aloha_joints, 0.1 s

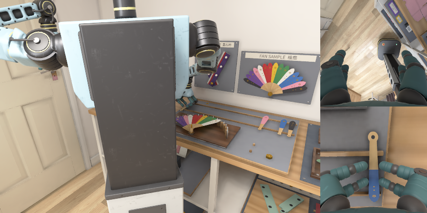R joints 59 29 -75 38 73 -69 -35, 576 -329 796, 0 0 -100, 72 69 0, 19, tips 19 -18 109, 19 17 109, -19 18 108, -19 -18 109. L joints 147 77 -125 123 -69 101 -45, 362 307 1165, 0 0 -100, 0 -100 0, 112, tips 19 66 131, 19 -66 131, -19 -66 131, -19 66 131. Torso joints 768. Base. Camera -574 8 1322, 91 -13 -40, -16 -99 -5
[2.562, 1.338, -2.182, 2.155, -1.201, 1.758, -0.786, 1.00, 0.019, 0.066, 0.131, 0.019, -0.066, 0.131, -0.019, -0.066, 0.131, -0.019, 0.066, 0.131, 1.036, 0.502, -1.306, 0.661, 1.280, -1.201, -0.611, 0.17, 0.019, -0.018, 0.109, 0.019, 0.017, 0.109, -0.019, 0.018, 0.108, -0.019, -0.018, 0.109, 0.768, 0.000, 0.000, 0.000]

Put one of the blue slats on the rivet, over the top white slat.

[2.562, 1.339, -2.182, 2.156, -1.201, 1.759, -0.786, 1.00, 0.019, 0.066, 0.131, 0.019, -0.066, 0.131, -0.019, -0.066, 0.131, -0.019, 0.066, 0.131, 1.031, 0.488, -1.304, 0.636, 1.279, -1.191, -0.621, 0.09, 0.019, -0.013, 0.109, 0.019, 0.013, 0.109, -0.019, 0.014, 0.108, -0.019, -0.014, 0.109, 0.768, 0.000, 0.000, 0.000]
